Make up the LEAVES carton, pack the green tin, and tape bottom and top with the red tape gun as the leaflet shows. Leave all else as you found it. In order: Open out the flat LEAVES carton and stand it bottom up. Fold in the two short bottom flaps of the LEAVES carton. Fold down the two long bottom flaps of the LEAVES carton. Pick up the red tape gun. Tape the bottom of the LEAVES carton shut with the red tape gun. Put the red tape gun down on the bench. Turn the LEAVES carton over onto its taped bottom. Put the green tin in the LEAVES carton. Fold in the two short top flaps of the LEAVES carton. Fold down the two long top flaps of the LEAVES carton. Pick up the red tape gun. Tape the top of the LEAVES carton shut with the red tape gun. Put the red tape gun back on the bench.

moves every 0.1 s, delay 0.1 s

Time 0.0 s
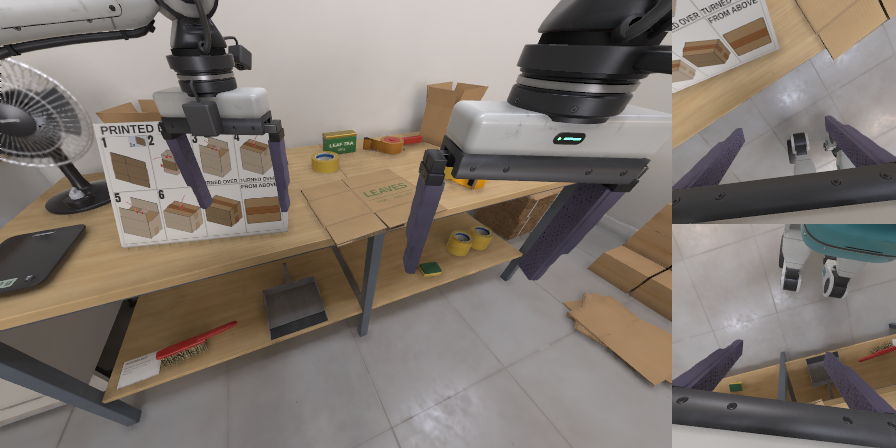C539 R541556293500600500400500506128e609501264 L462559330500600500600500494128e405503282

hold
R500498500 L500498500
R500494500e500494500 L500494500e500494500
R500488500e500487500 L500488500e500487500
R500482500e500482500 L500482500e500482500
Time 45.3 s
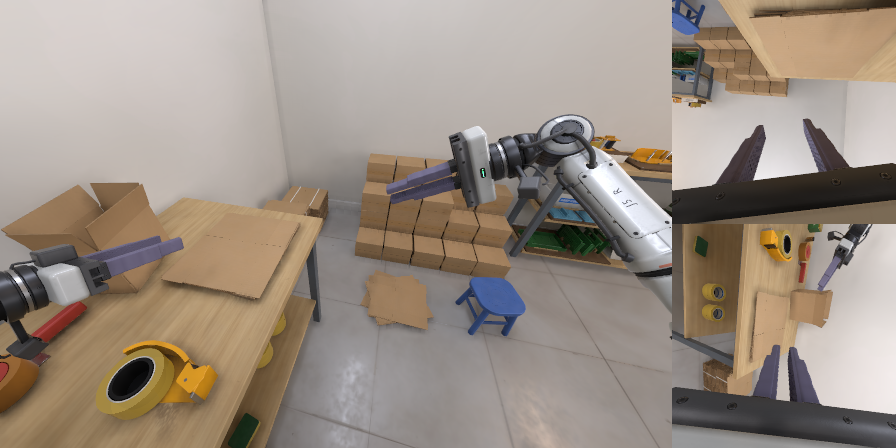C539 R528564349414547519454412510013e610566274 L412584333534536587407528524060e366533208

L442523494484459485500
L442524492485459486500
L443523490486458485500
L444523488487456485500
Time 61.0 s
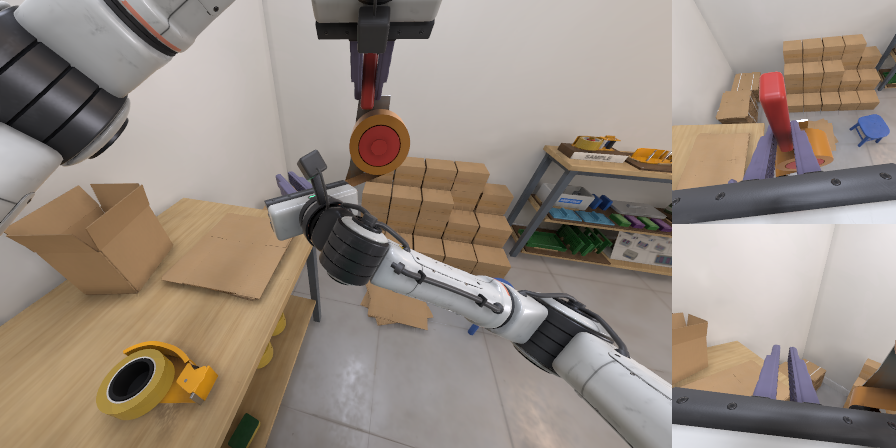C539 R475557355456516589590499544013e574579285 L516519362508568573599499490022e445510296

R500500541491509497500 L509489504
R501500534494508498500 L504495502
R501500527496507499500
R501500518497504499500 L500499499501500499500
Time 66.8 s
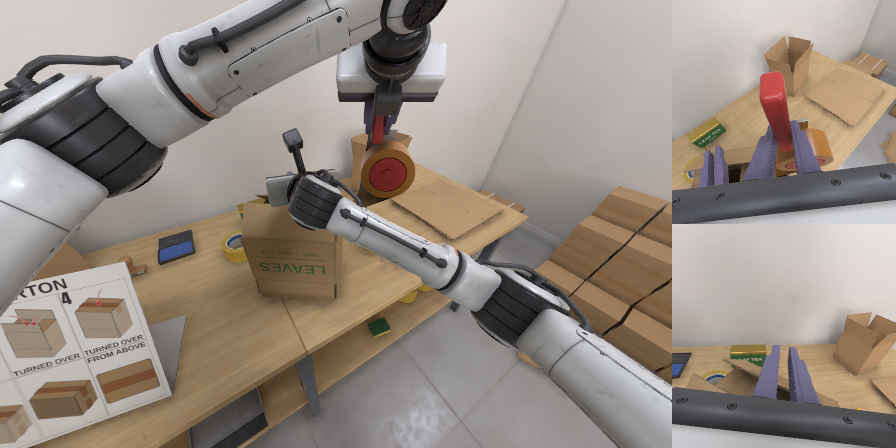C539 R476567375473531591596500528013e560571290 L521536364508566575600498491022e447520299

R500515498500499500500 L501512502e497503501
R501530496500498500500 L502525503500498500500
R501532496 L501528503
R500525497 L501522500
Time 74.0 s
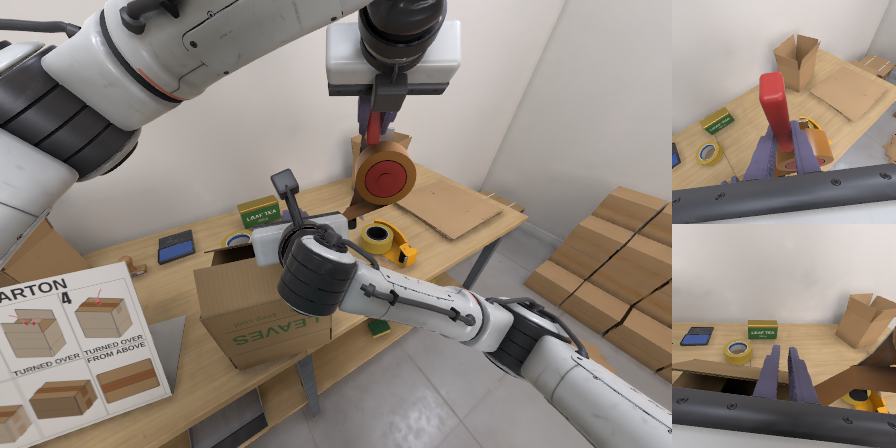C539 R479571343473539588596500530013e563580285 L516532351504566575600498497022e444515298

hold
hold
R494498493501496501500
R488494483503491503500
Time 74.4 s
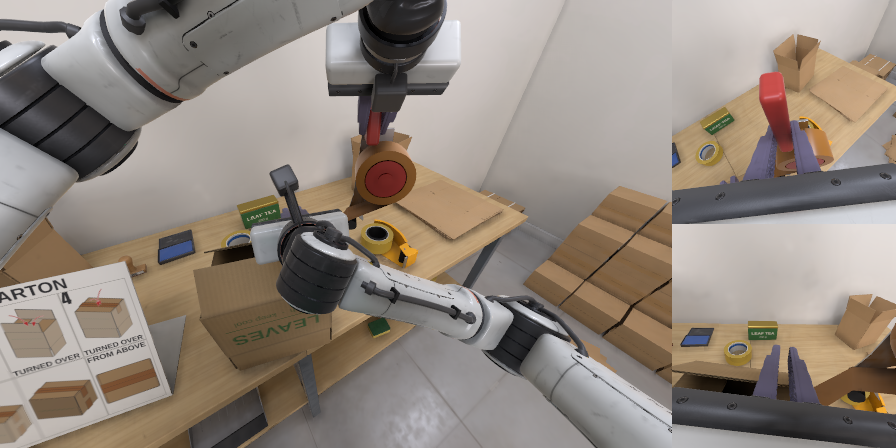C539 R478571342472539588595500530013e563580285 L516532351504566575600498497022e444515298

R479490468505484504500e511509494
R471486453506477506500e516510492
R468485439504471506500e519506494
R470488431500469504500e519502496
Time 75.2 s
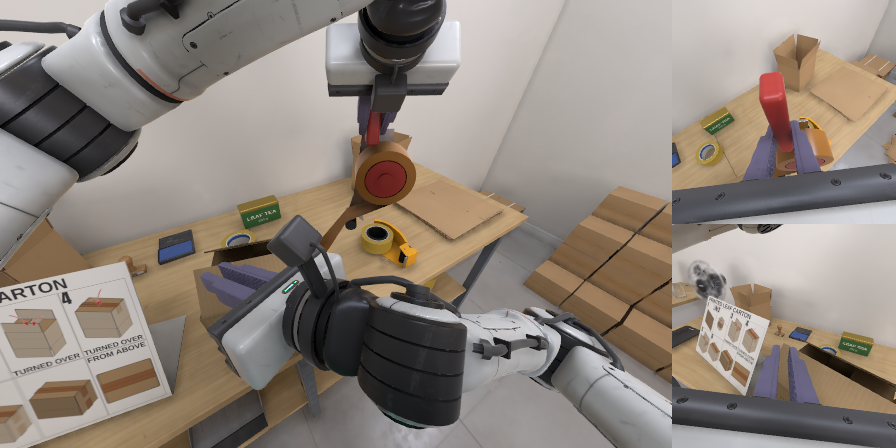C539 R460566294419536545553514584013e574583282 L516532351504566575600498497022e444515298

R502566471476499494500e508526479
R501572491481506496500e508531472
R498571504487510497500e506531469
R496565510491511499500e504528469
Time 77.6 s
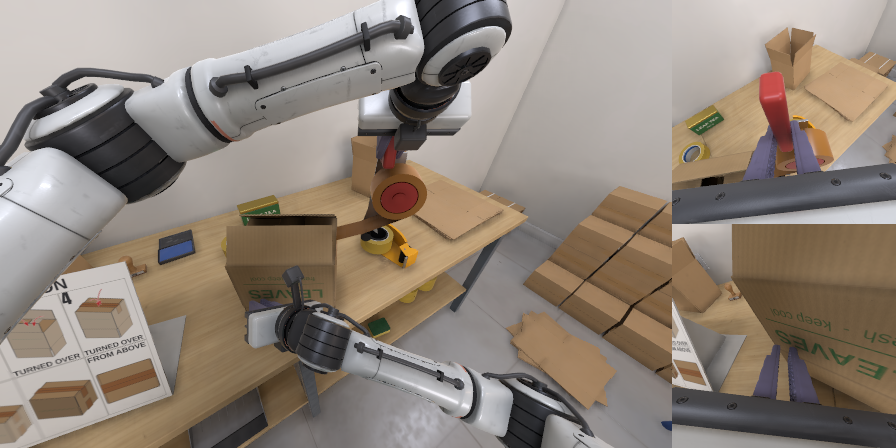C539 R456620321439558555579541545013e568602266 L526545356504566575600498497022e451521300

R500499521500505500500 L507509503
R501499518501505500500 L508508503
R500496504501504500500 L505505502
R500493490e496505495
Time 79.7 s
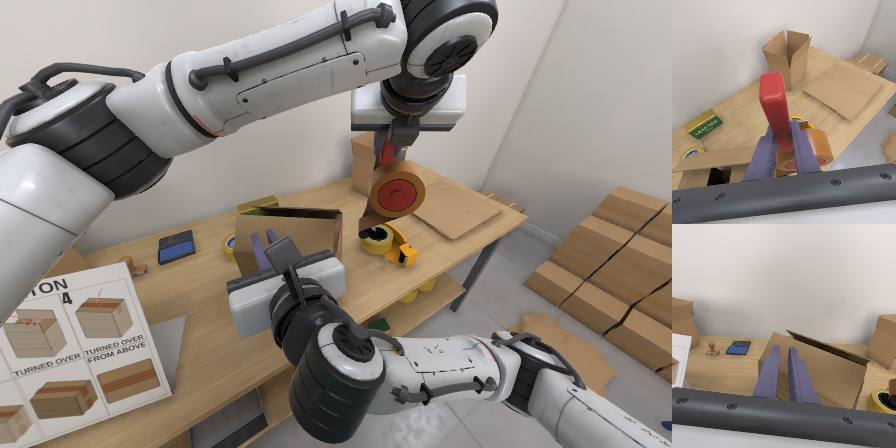C539 R470566323454519587588505546013e566591278 L524542355507565575600498493022e448521300

R512494569502512498500 L493489496500501500500
R508505569494510497500 L493489497500502499500
R504509559490507496500 L494490497
R502509547490505496500 L496492497
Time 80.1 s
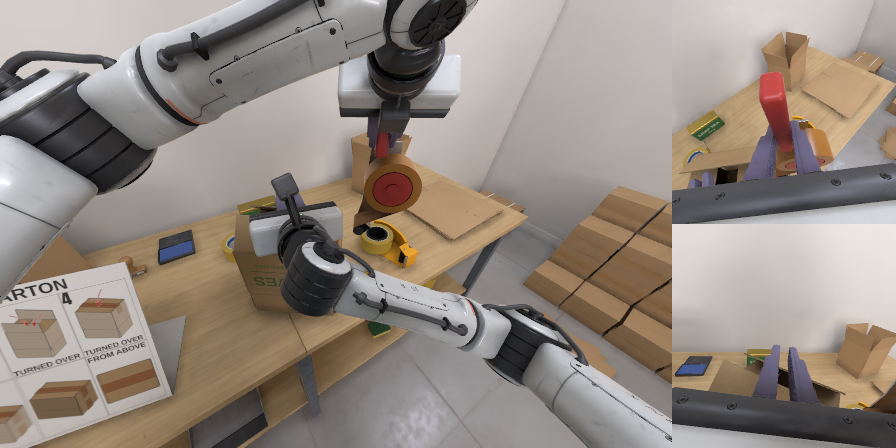C539 R475565355471522593595501530013e563581285 L521537353509566575599498489022e444519299

R501507531492503497500 L497494498501500500500
R501505518495501499500 L498496499
R500503508e496500500 L499498499500501500500
R500502502499500500500
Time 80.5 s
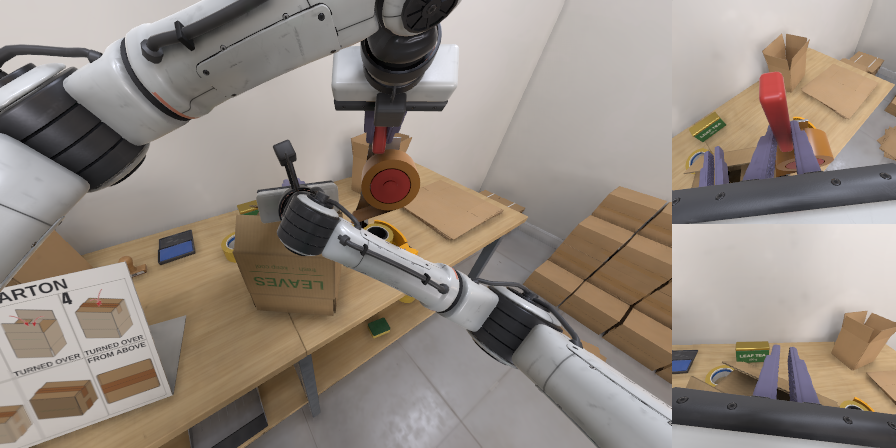C539 R476567365474530592596500527013e560577287 L520536353509565575599498489022e443518299

hold
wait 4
R499500499
hold
hold
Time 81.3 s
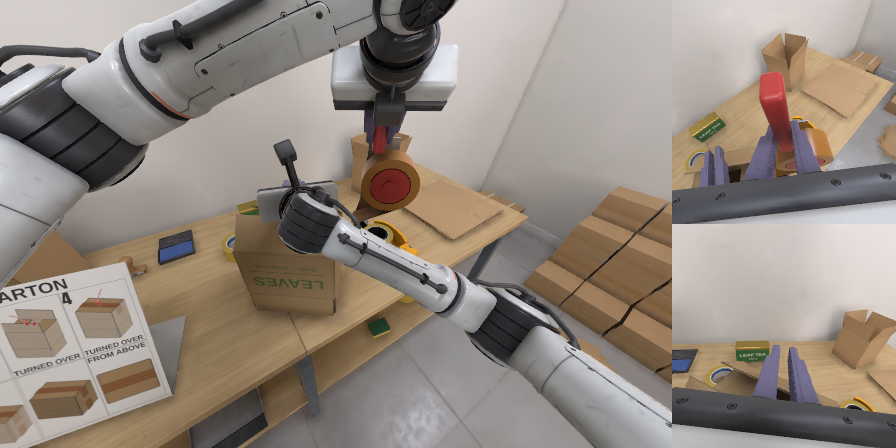C539 R475567365474531592596500527013e559578287 L520536353510566575599498488022e443518299

hold
R501510496500497500500 L502508502500496499500
R501521492500494500500 L504518504500494499500
R502527491 L504524503500496500500
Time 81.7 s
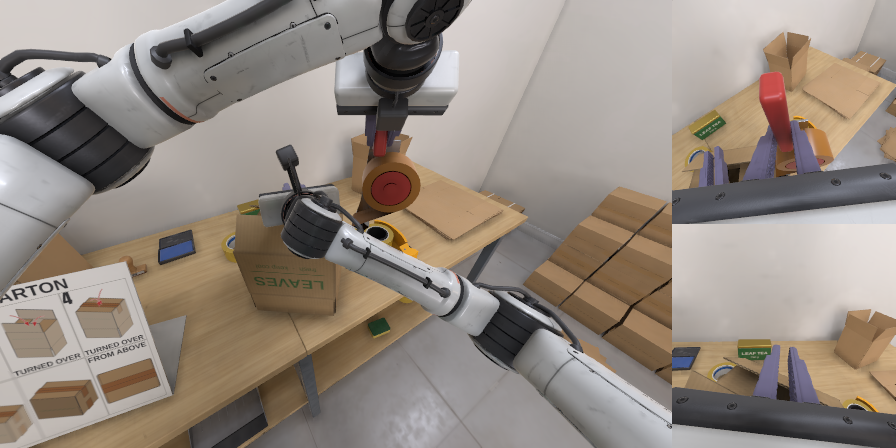C539 R476572363471531590595500531013e563580285 L521540354507566575600498493022e445520300

R500527493 L501523501
R499525499 L499521499
R500523506 L499518499e497507502
R501524506 L500517500e498505501
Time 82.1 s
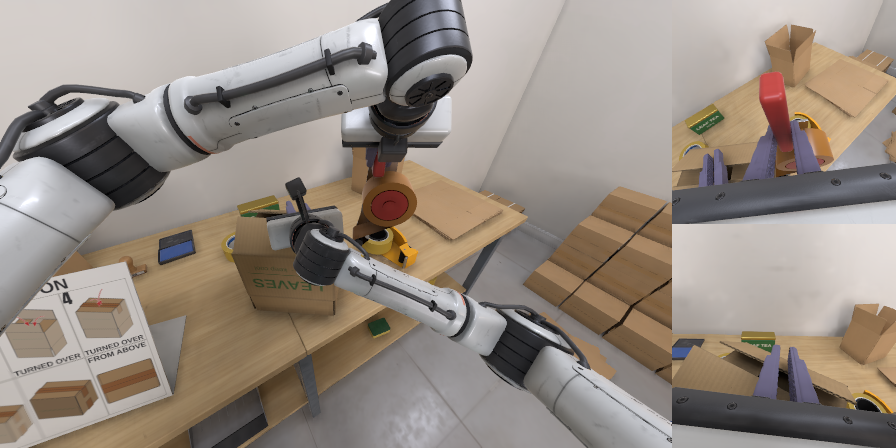C539 R476581363469530590595500532013e565585282 L521550354506566575600498494022e445525301

R500523502 L500516500
R500520499 L499514500
R500520498 L499510500
R500520498 L500505501
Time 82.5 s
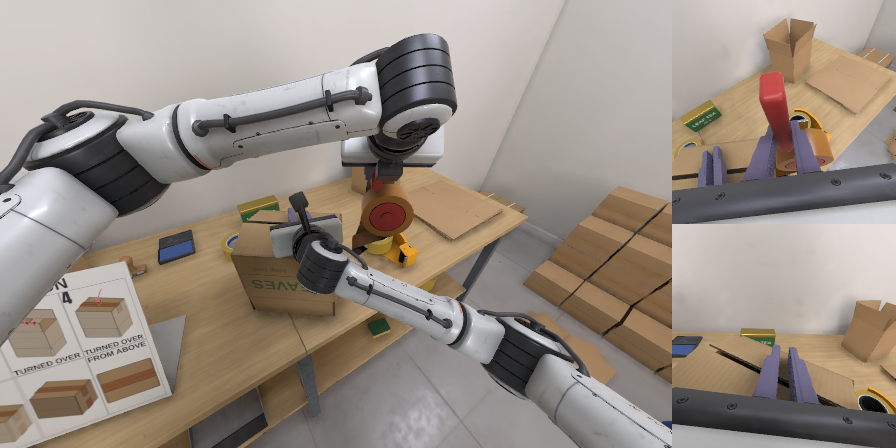C539 R475585363469528591595501532013e565587281 L521556354506566575600498494022e444527302

L500502501
hold
hold
L492502494501500503500
L484505490501500505500
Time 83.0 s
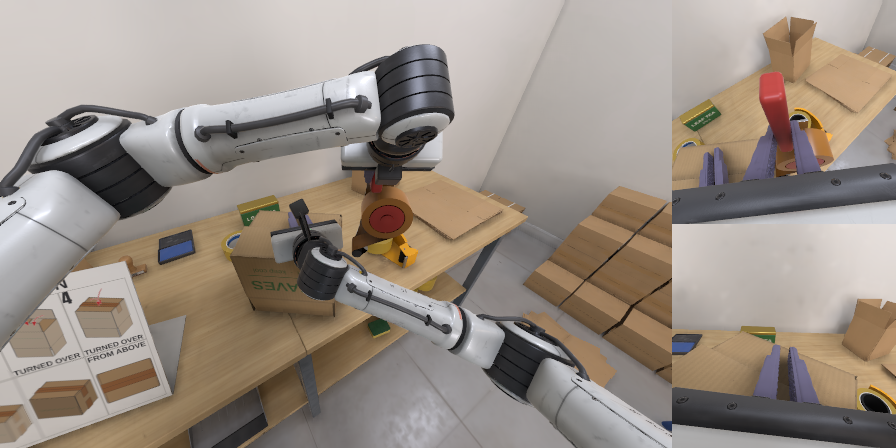C539 R475588363469529591595501532013e565588280 L521557354506566575600498494022e444528302

L484503493
L489501499500500501500
L492500501
L491498501
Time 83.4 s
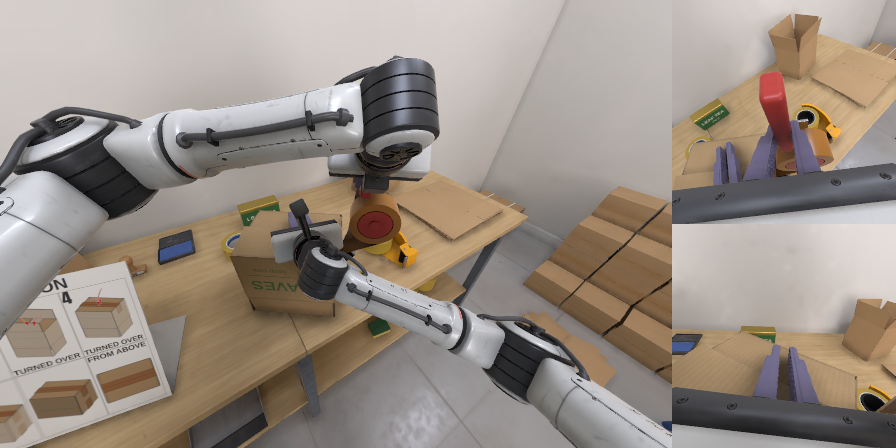C539 R476588363469529591595500532013e566588280 L516558351503565576600503494022e440528302

L491490501
L492483501
L492479502
L492479502e502484497
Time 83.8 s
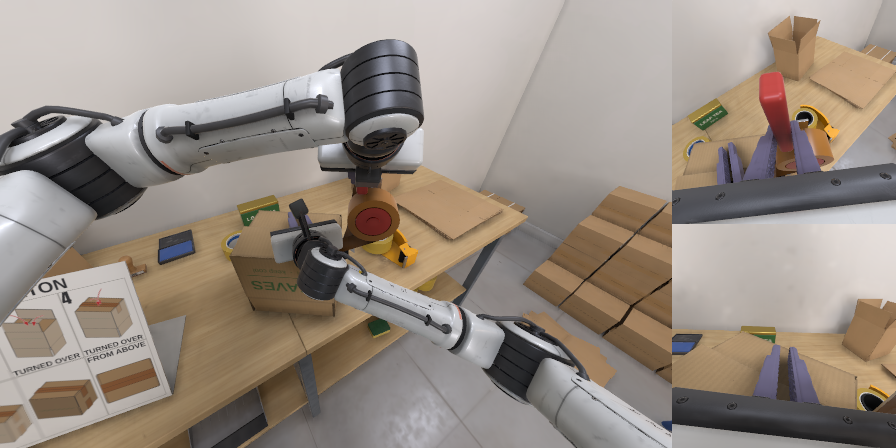C539 R475588363469529591595501532013e565588280 L514555351506566575600500493022e437528302

L491478502e502484497
L492478502e503486497
L492479502500499504500e501485496
L492479502500499503500
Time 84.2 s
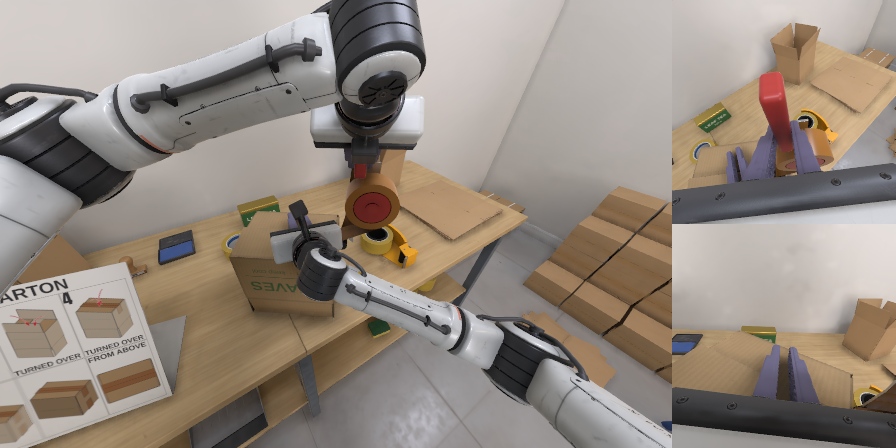C539 R475588363469529591595501532014e565588280 L512546351506566575600499493022e436523301

L493480502500500500500
L493481502501500498500
L489486501501500496500
L485493501500500494500
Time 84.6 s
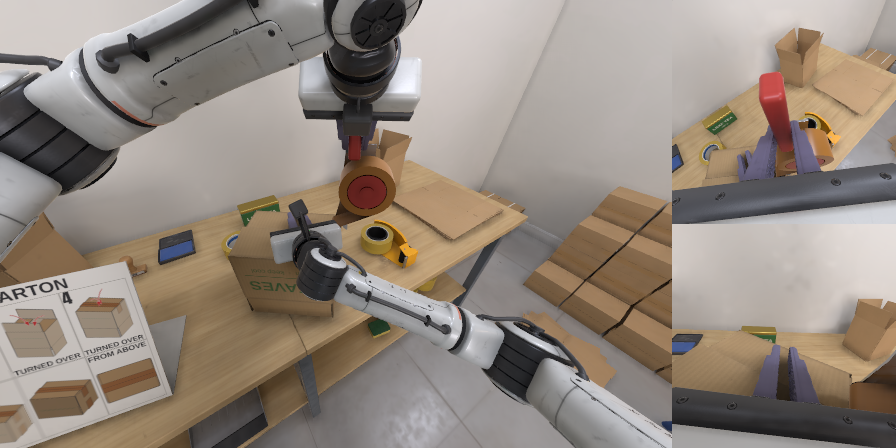C539 R475588363469529591595500532013e565588280 L509538352505566575600500494022e435519299

L483499502500500493500
L484502502500499494500
L486506502499499495500
L489508501499500496500
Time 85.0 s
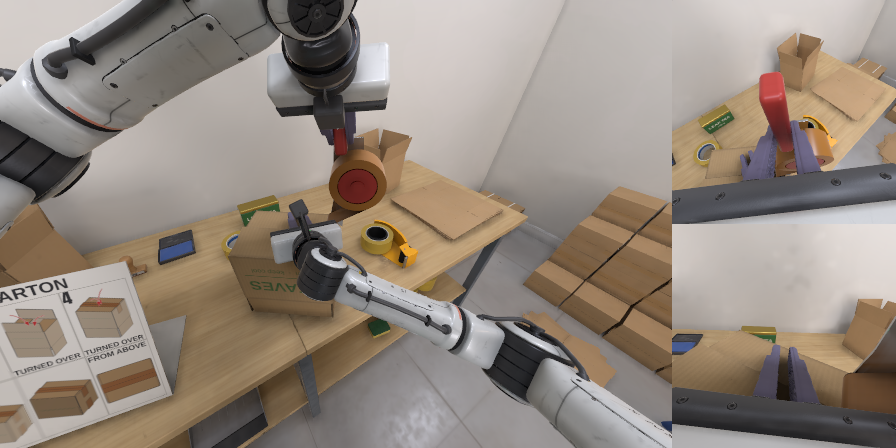C539 R475588363469529591595500532013e566588280 L502537352511565575599491494022e426522299

L490511501500500496500
L489511501500500496500
L490509502499500497500
L490505502499500497500
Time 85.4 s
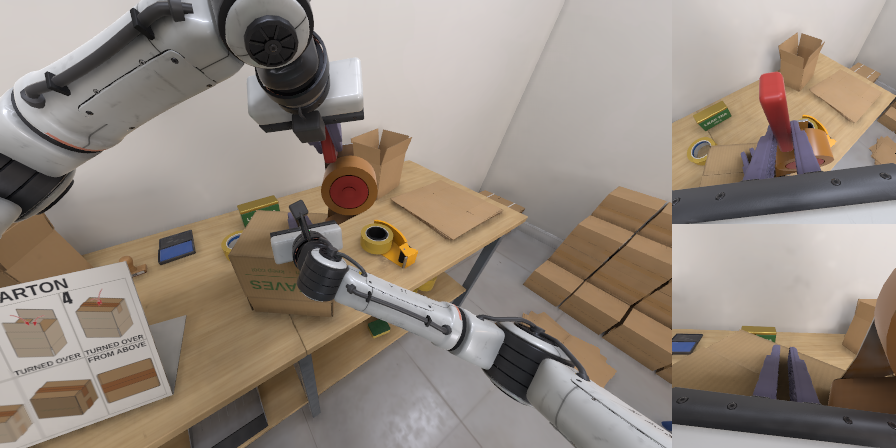C539 R475588363469529591595500532013e565588280 L497541352515564575599485494022e418527298

L491504502499500497500
L492505502499500497500
L494505502
hold
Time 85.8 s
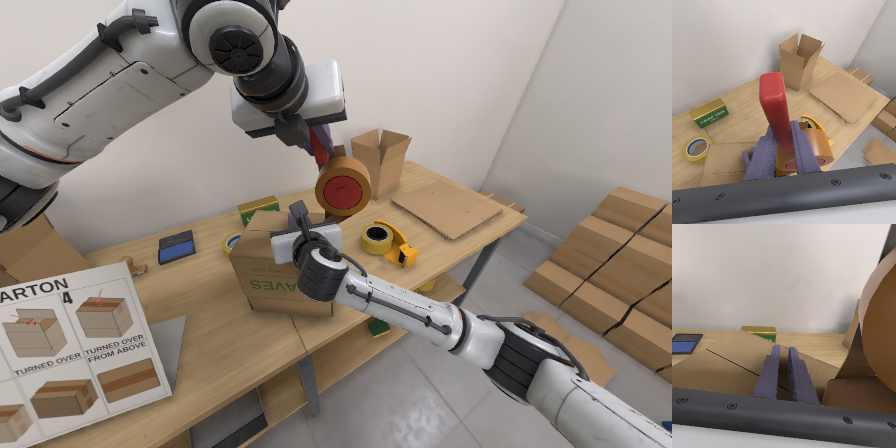C539 R475588363469528591595500532013e566588280 L493541353519564575597479494022e413530297

hold
hold
R501498501 L497505501499500500500
R502489498497500499500 L495505502499500499500
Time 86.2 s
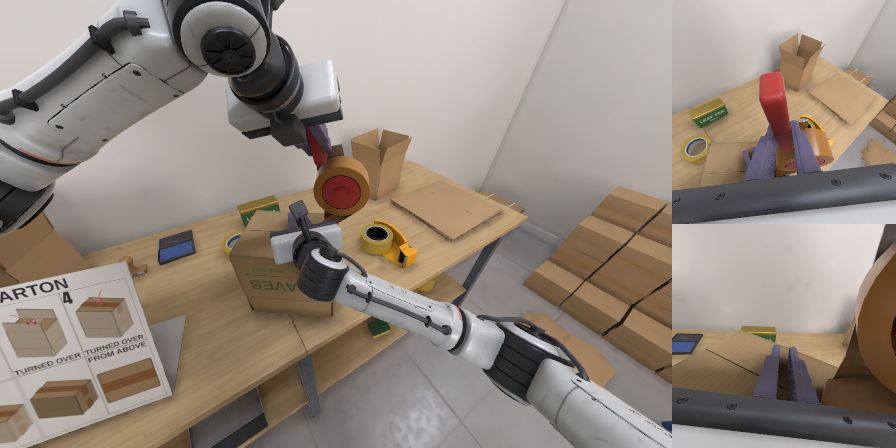C539 R475588363469529591595500532013e565588280 L493541353519564575597478494022e412530297

R501487480497500499500 L494505502499500499500
R502494460496500499500 L495505501500500499500
R503500451496500498500e499511491 L495505500e493500497
R504501452496501498500 L495505501500500500500
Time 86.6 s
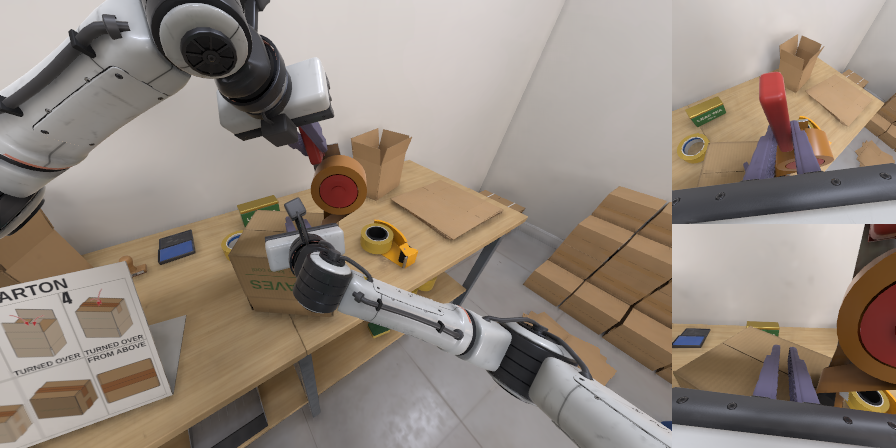C539 R477585348469535589595500533013e566589279 L491541353522563575596474494022e409531295

R503504459496501499500 L494505502499499500500
R503507468497501499500 L492505501499500499500
R504511481 L490505501499500499500
R503514492 L489505501499500499500
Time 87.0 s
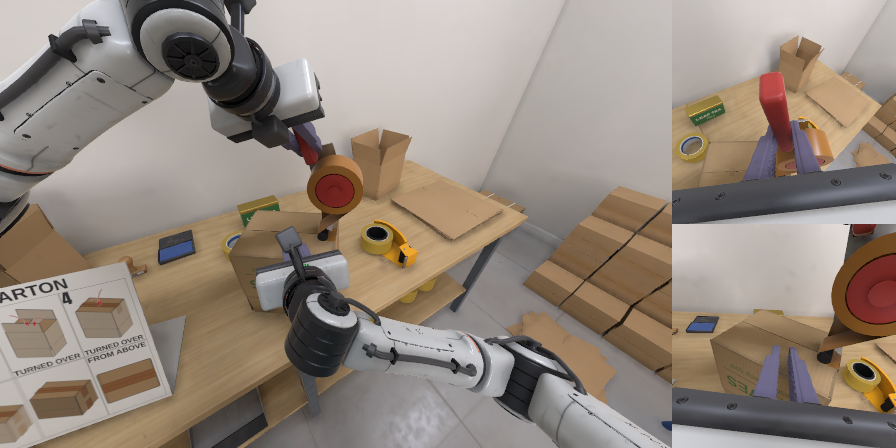C539 R478587334471538588595500532013e566592277 L488541353524562575596471494022e406532294

R502510498 L493505501
L497504501500500501500
R501507501498500499500
hold
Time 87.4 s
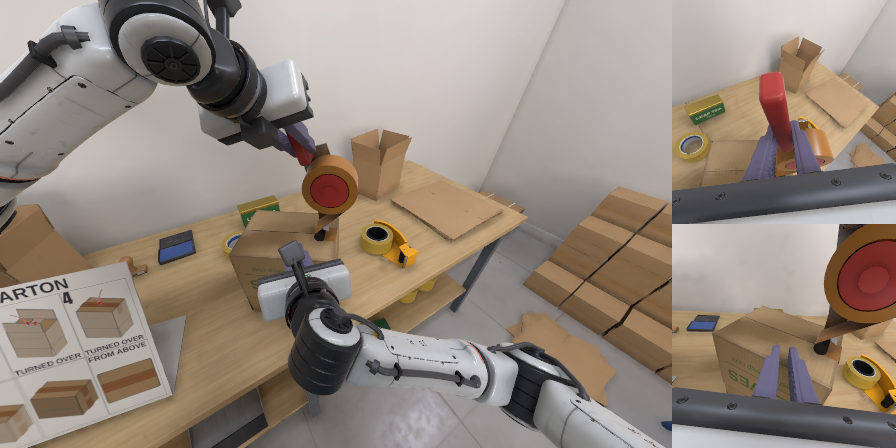C539 R479588333470537588595500532013e567594275 L486542353525562574595470494022e403534293

R500507501
L498504502
L488505503500500499500
L478505504499501498500
R500507501 L471506504499501497500
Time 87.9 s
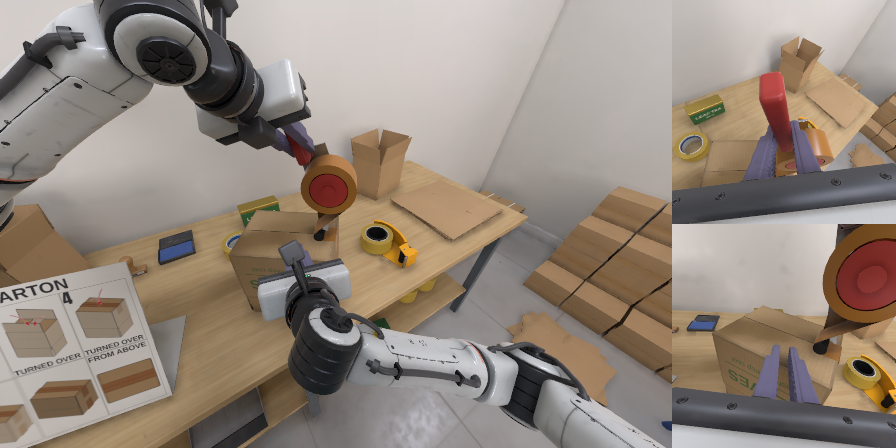C539 R478588333470537588595500532013e567594275 L484542353526562574595468494022e401535292

L470506504499500496500
L469507505499500496500
L467507505499500496500
L465507505499500496500
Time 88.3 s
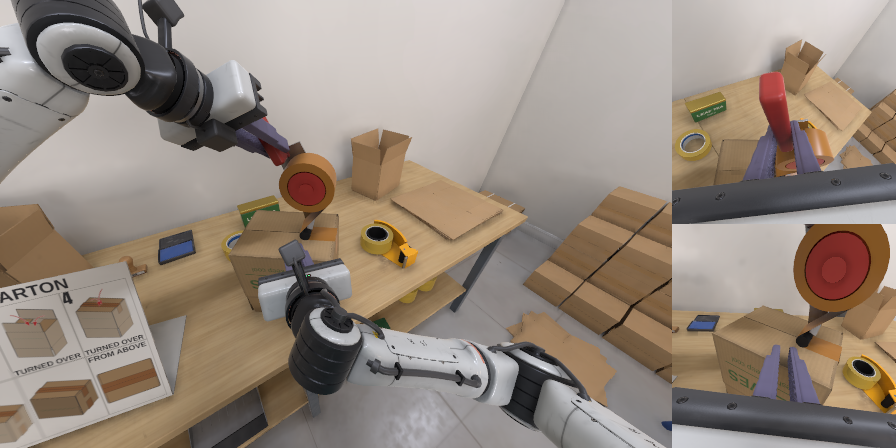C539 R479588333470537588595500532013e567594275 L472542355532560573591460493022e389540283

L466508505499500496500e475506472
L466508505499499495500
L465508505499499495500
L466507505499500496500
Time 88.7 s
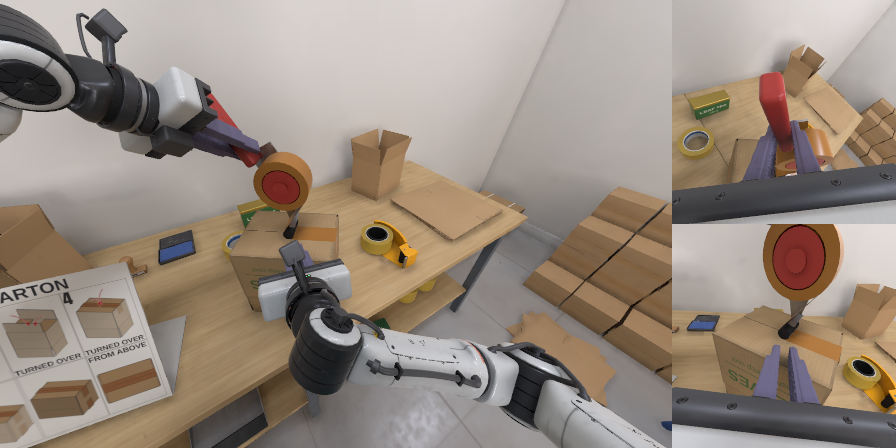C539 R479588333470537588595500532013e567594275 L457544356538557573587450493022e378544270

L466507505499500496500
L466508504499499495500
L466509504499499495500
L466509504499500495500
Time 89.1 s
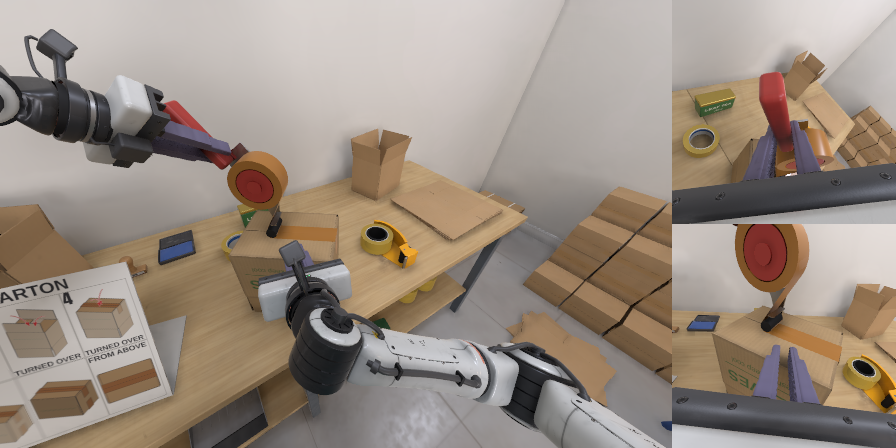C539 R479588333470537588595500532013e567594275 L443546357544553573581441494022e371545257

L467509504499500496500
L467509504499499496500
L467509504499499496500
L468509504500500496500
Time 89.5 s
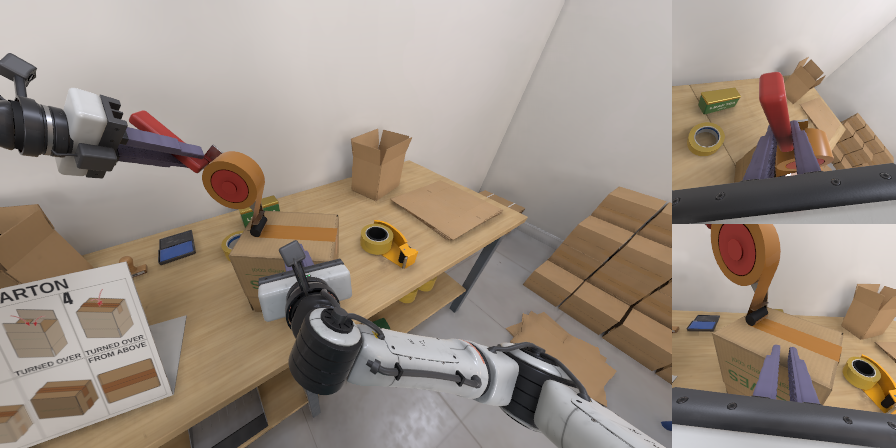C539 R479588333470537588595500532013e567594275 L429549358550548572574433494022e367544247

L471508504500500496500
L476508503499500498500
L479507503499499499500
L482507502500499498500
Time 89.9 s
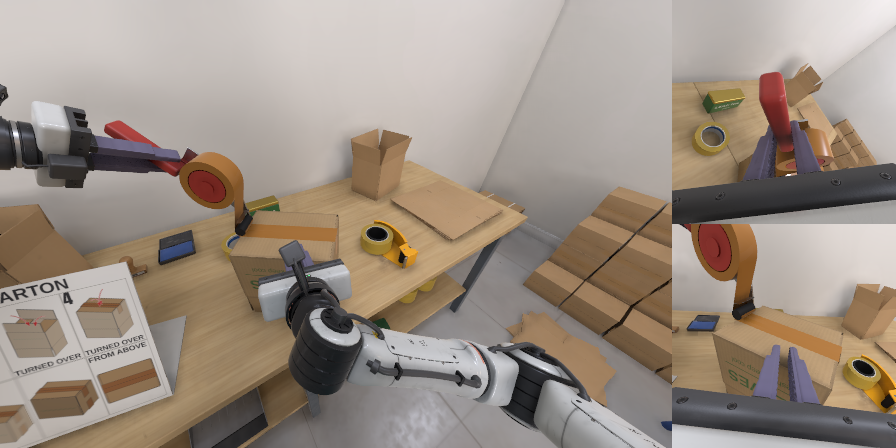C539 R479588333470537588595500532013e567594275 L417551359554544572567426494022e365543241

L485504502501500495500
L489509501500500495500
L495515501499499495500
L502517501500499495500
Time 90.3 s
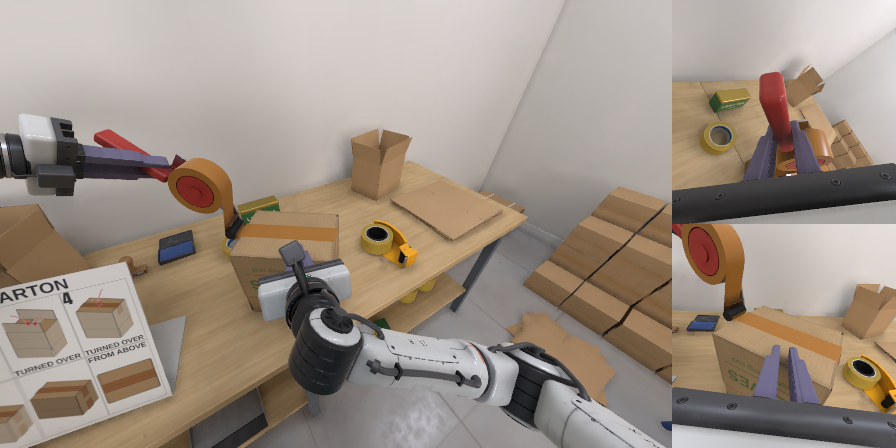C539 R479588333470537588595500532013e567594275 L410557360556542572564424495022e365542238

L507516500500500496500
L510513499
L512511499
L512512499499501497500
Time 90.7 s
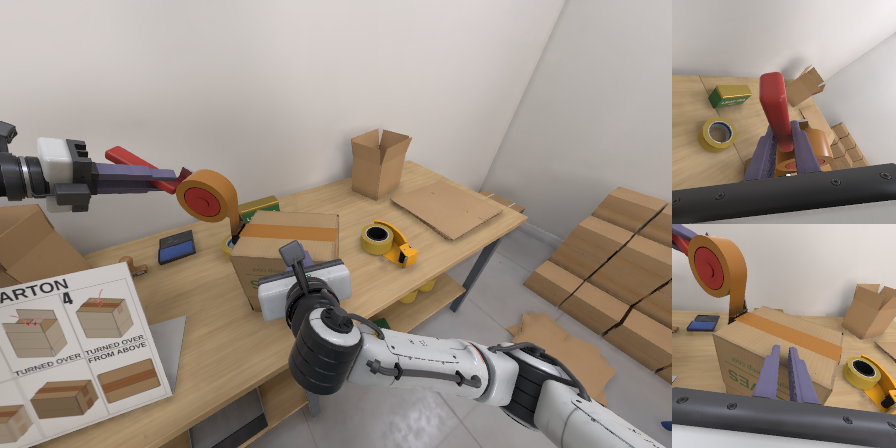C539 R479588333470537588595500532013e567594275 L411563360556541572563422495022e365542237

L507512500
L506511500
L507510499499500498500
L512502499500501502500
